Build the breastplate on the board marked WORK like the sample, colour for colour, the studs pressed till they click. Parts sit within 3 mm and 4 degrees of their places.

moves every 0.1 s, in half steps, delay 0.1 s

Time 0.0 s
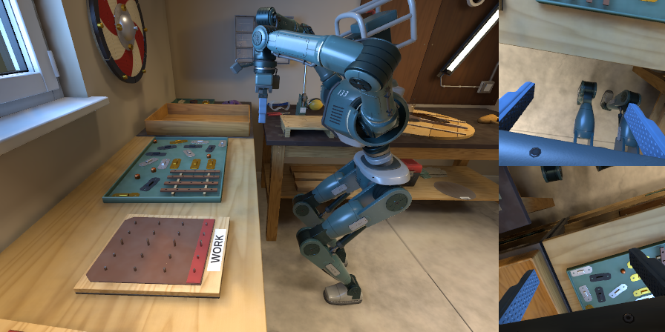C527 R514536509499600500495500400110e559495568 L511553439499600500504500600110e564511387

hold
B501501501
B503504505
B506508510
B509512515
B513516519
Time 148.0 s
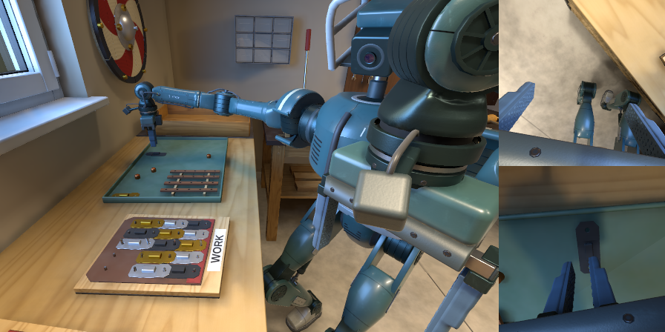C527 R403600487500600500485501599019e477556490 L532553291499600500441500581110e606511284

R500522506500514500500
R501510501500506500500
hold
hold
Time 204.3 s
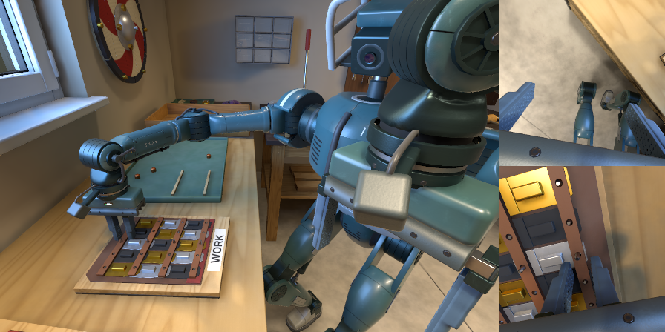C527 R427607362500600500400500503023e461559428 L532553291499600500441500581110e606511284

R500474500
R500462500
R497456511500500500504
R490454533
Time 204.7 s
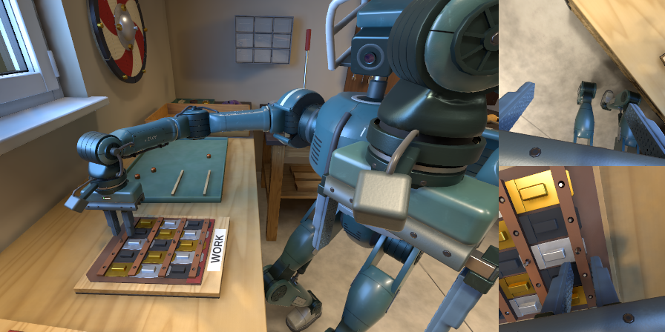C527 R427603362500600499400500503023e461557428 L532553291499600500441500581110e606511284

R480458559
R473472581
R467484595
R467492600501500499500
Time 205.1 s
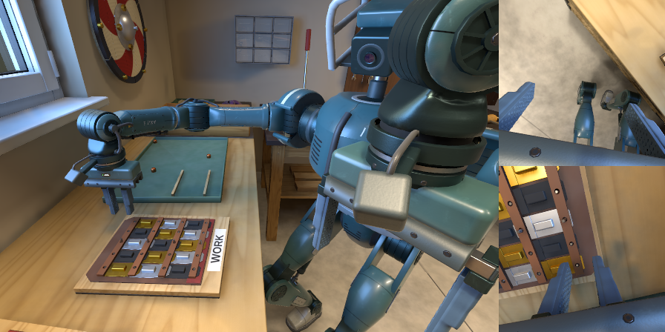C527 R423594373500600499400500502027e460554437 L532553291499600500441500581110e606511284

R467496600
R469500599
R467500600
R467500600
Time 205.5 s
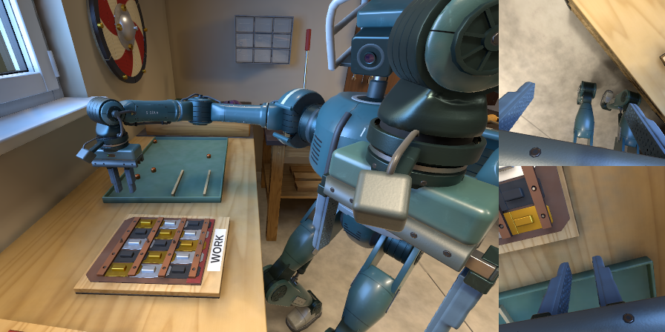C527 R416593394500600500400500502027e460554453 L532553291499600500441500581110e606511284

R467500600
R467502598
R467506598
R467512598
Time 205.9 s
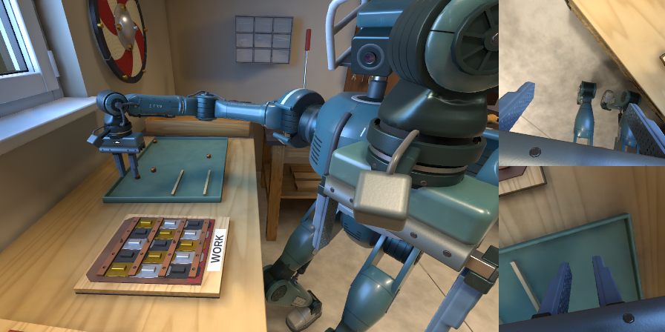C527 R410593415500600500400500502027e463554465 L532553291499600500441500581110e606511284

R470522592
R474536582
R480542559
R490542533
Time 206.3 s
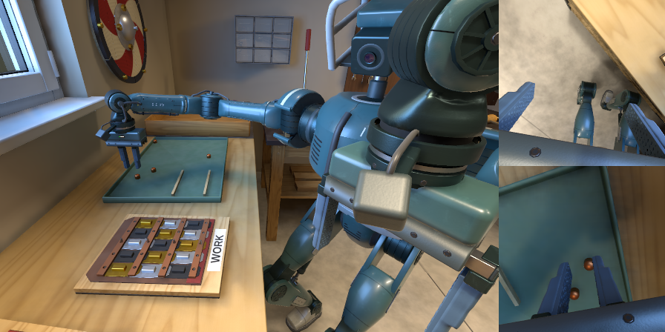C527 R403598434501600500400501502027e466555473 L532553291499600500441500581110e606511284

R496530513
R500514503
hold
hold
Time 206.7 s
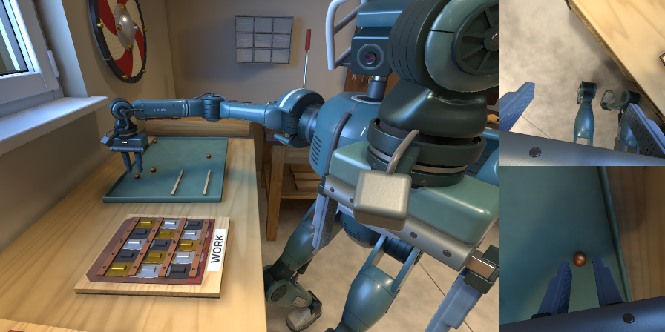C527 R402604439501600500400501502027e467557474 L532553291499600500441500581110e606511284

R499500499
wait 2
R503506500
R506516500
R504524501
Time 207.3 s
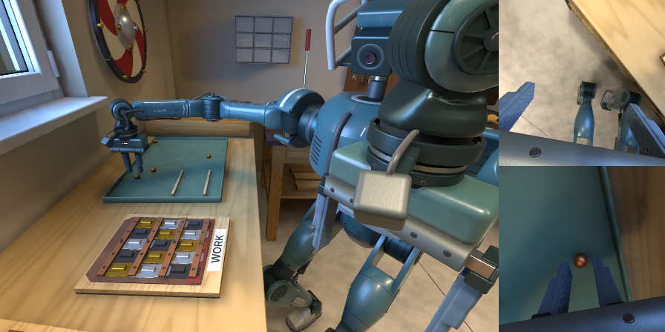C527 R402605439500600500400500502027e467557474 L532553291499600500441500581110e606511284

R501526501
R500520500
R500512500
R500508500
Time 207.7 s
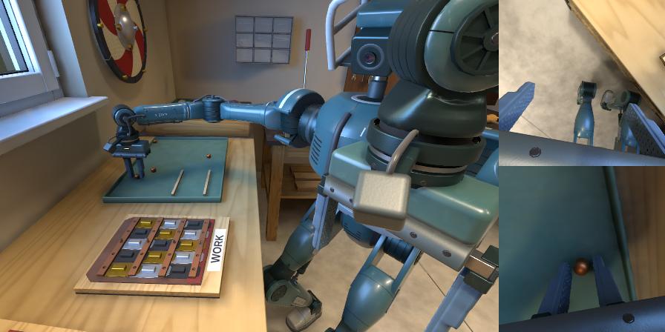C527 R402610439500600500400500502027e468559475 L532553291499600499441500581110e606511284

hold
hold
R500500500500500500473
hold
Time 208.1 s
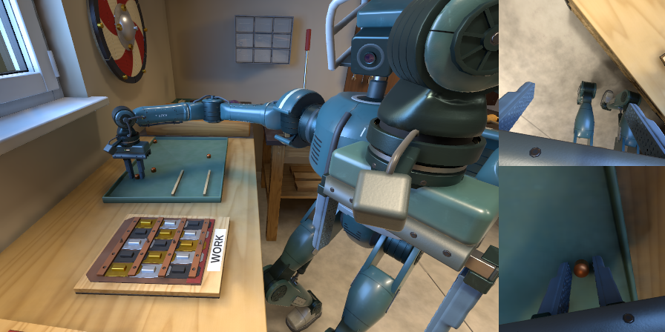C527 R402611439500600500400500502026e468559475 L532553291499600499441500581110e606511284

hold
hold
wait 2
R500492500
R500480500
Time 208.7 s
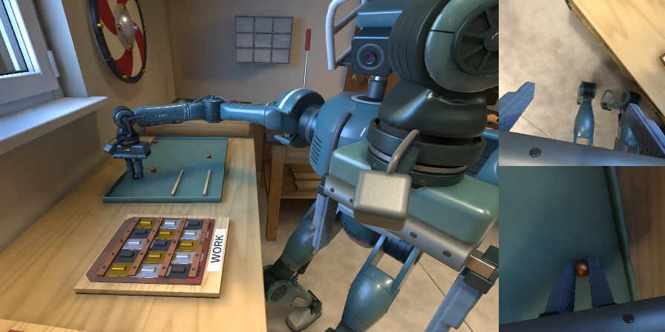C527 R402611439500600500400500502017e468559475 L532553291499600500441500581110e606511284

R500466500
R500458497
R504446482
R511440463
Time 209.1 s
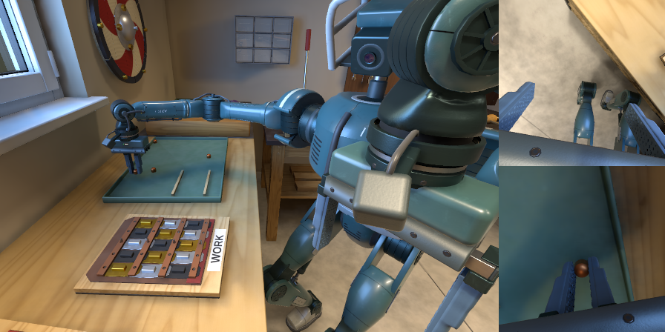C527 R402604439500600500400500502017e467557475 L532553291499600499441500581110e606511284

R520448435e487480476
R526464412e487484465
R530480397e483492455
R533490394500500500500e483498452
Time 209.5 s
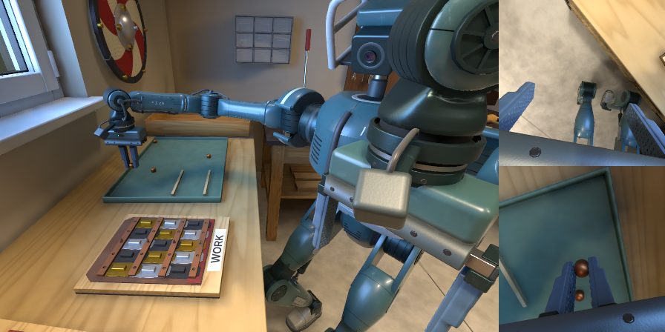C527 R406594426500600500400500503017e465553470 L532553291499600499441500581110e606510284

R533496394e483498446
R533498394
R531500395
R530502397
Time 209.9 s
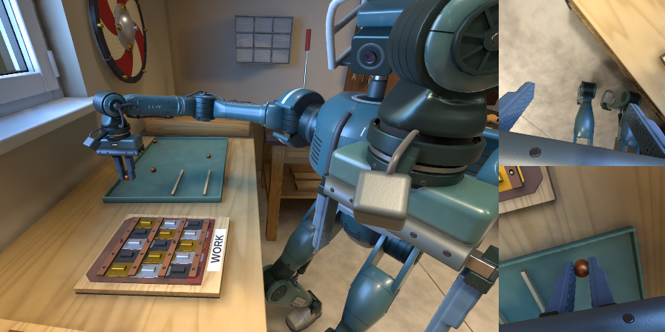C527 R414592401500600500400500503017e461553455 L532553291499600499441500581110e606510284

R531502395
R531502395
R531504395
R530508397
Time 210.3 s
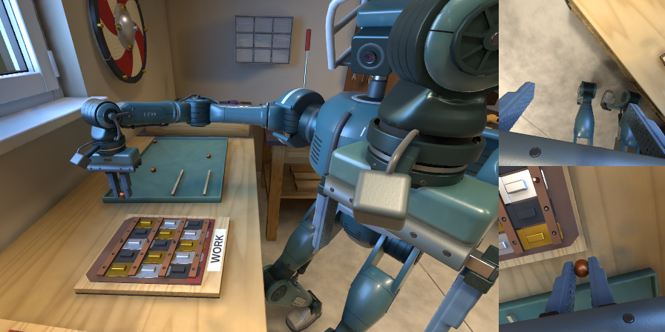C527 R420593381500600500400500503017e460553443 L532553291499600499441500581110e606510284

R528518404
R526528415
R517536443
R509534469
